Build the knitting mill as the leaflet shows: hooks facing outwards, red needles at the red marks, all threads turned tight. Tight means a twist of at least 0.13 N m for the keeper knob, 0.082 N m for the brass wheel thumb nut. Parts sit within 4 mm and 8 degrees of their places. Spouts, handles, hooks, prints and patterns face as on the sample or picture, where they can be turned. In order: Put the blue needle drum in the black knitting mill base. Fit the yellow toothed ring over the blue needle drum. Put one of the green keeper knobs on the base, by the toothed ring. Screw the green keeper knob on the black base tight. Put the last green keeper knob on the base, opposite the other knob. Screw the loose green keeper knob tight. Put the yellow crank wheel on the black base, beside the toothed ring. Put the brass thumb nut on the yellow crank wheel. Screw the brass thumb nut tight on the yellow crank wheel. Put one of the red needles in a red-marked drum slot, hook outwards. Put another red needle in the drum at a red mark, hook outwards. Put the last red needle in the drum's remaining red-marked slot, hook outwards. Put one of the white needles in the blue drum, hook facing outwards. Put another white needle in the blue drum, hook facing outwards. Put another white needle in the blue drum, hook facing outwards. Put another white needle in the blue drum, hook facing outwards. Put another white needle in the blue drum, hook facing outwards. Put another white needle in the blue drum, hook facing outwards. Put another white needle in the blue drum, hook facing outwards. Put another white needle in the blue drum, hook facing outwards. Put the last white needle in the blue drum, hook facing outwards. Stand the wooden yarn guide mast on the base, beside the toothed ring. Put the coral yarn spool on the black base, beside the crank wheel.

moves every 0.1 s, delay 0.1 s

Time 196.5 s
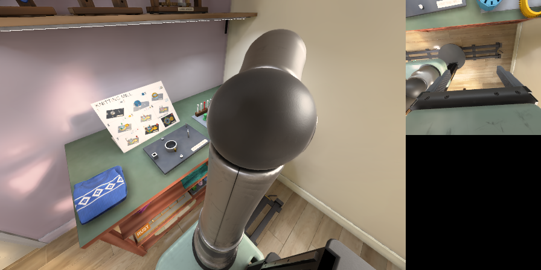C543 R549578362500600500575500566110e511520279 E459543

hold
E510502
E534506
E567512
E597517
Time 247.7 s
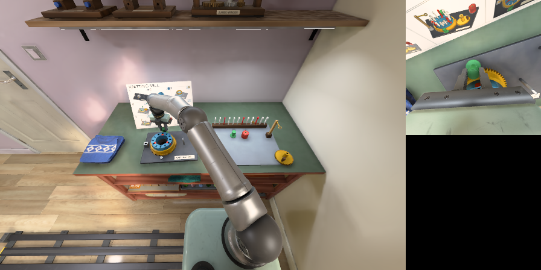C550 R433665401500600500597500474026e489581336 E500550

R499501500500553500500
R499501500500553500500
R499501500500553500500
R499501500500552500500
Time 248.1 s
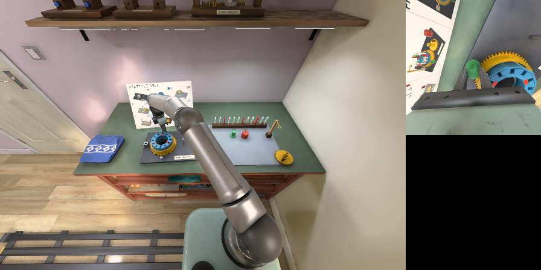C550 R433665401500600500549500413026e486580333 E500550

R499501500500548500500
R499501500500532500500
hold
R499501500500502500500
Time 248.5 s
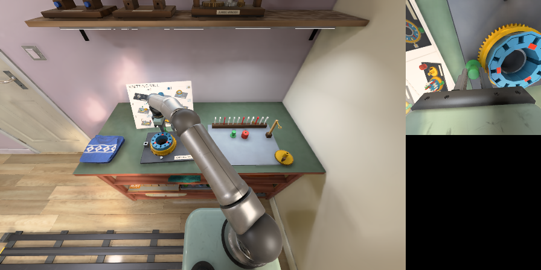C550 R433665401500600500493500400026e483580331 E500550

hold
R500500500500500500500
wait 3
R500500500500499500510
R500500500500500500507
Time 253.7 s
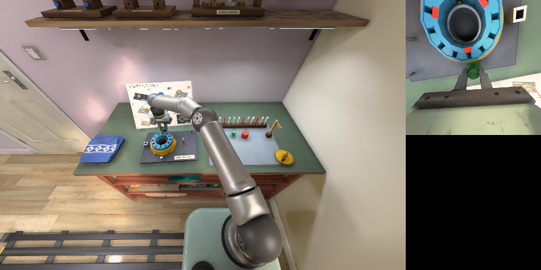C550 R433666401499600500401499513026e499587343 E500550

R500500500500554499500
R500500500499554499500
R500500500499554499500e494500497
R499500500499554499500
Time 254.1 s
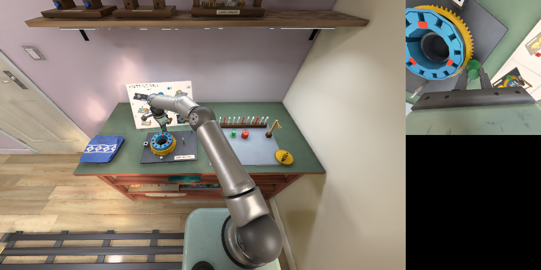C550 R433666401499600500442499581026e497584341 E500550

R499500500499554500500
R499500500499554500500
R499500500499555500500
R499500501499554500500
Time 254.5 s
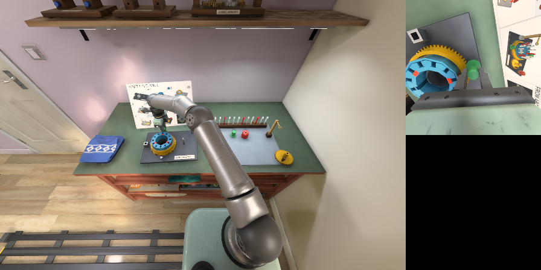C550 R433666401500600501520499598026e494582339 E500550

R499500501499554500500
R499500501499554501500
R499500501500554501500
R499500501500555501500e496498497
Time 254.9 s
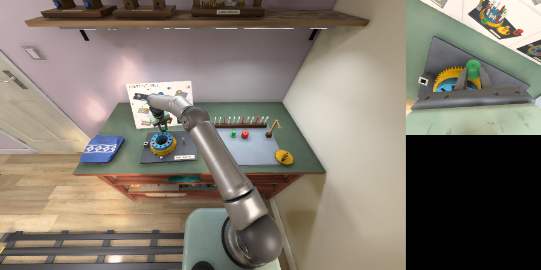C550 R433666401500600500585500552026e491581337 E500550

R499500501500555501500
R500500500500557500500
R500500498500557500500
R499500497499558500500
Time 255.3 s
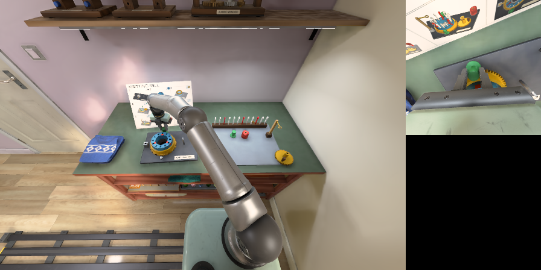C550 R433666402500600501597500475028e489580335 E500550

R499500499500558500500
R499500501500556501500
R499501500500549501500
R497501499500530500500
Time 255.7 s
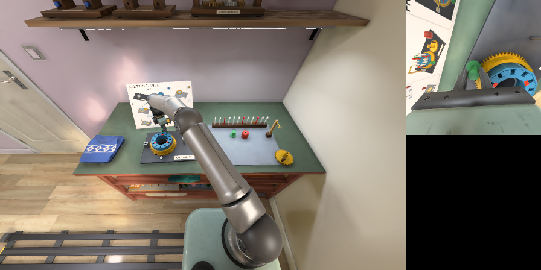C550 R433666402500600500549500413027e485580333 E500550

hold
hold
R500500500500500500500
hold
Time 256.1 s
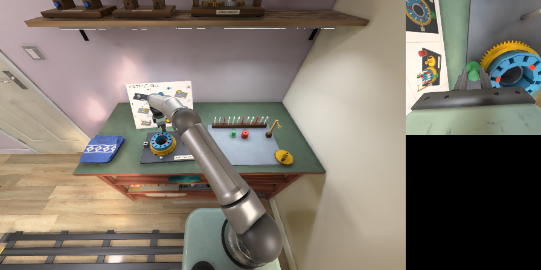C550 R434666401501600500526500403026e484580332 E500550

hold
hold
hold
R500500500
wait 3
R500500500500500500510
R500500500500500500507
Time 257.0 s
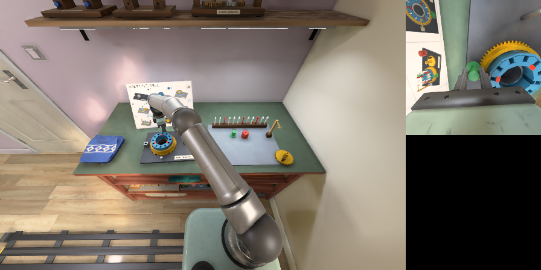C550 R434665401501600500526500403026e484579332 E500550

hold
hold
R500497500500501500500
R498487500500502501500
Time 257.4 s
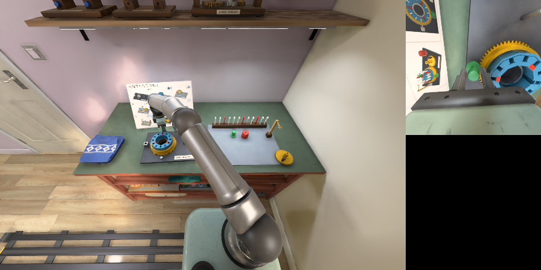C550 R434665401501600500526500403033e484579332 E500550

R502475500500500501500
R517466499500495501500
R535467499500490500500
R551480499500485500500
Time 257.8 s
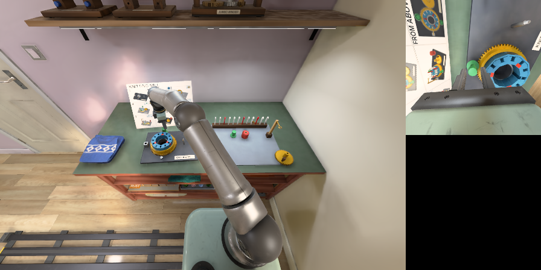C550 R439654401500600500530501405033e487572330 E500550

R559494499500482500500
R562499499500481500500
R562499498499481500504
R562499498499481500500
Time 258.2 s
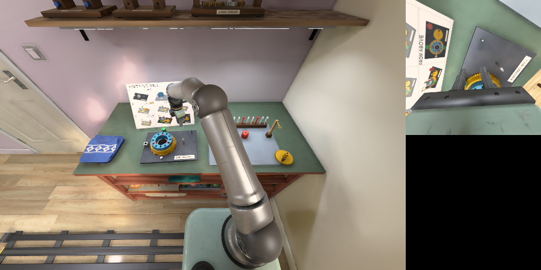C550 R464651401499600501554501416033e503556328 E500550

R562499499500481500500
R562499499500481500500
R562500499499481500505e539488498
R562500498499481500500e538491498
